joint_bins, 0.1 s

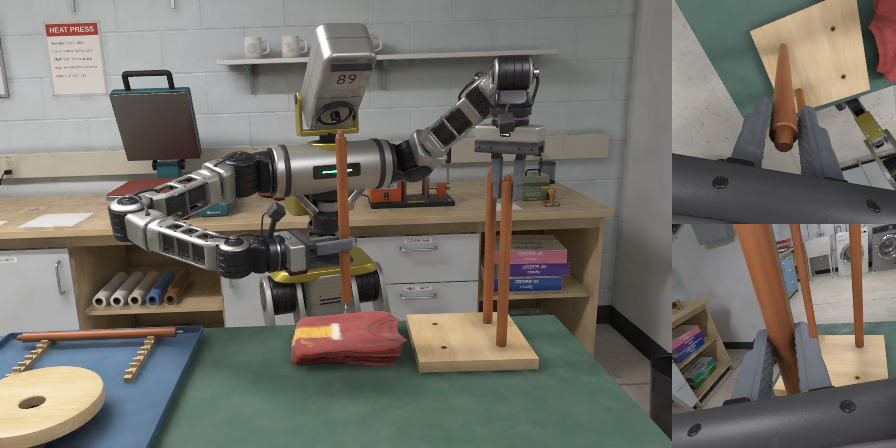R joints 74 59 -85 100 -4 54 -99, 423 -85 230, -9 100 0, 100 9 0, 19. L joints 129 19 -125 54 130 -97 156, 542 191 325, 0 0 -100, -77 -64 0, 25. Torso joints 381. Base. Camera 1479 -404 553, -93 27 -25, 29 96 -3

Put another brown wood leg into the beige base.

128 128 128 128 128 128 128 0 128 128 128 129 128 128 128 0 128 128 128 128
